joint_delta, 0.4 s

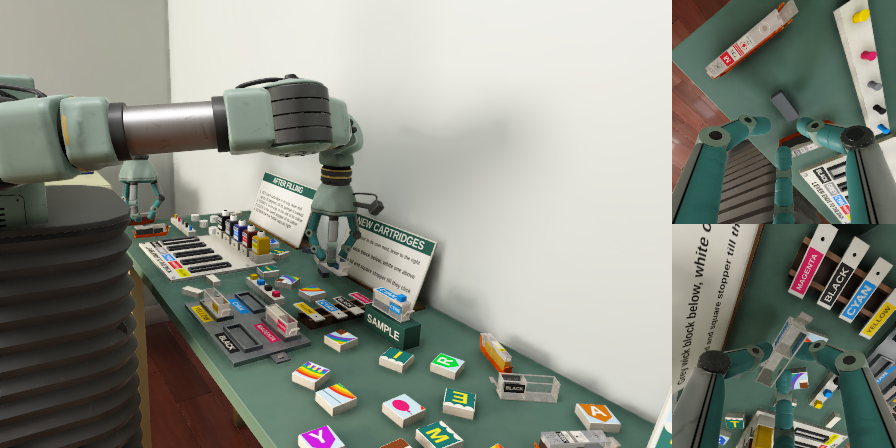R joints 99 26 -106 78 -108 96 25, 582 -161 77, 0 0 -100, -100 8 0, 27, tips 0 -22 147, 18 11 146, -18 11 146. L joints 78 84 -83 121 -120 101 5, 348 415 48, 0 -9 -100, 100 0 0, 32, tips 0 24 146, 21 -12 146, -21 -12 146. Torso joints 268. Base. Camera 64 -918 390, 55 79 -26, 83 -56 5

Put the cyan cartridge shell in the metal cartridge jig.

R517594513798446489690486t500504499i502498500m500497500 L500500500499500500500501t500500500i500500500m500500500 B500500500
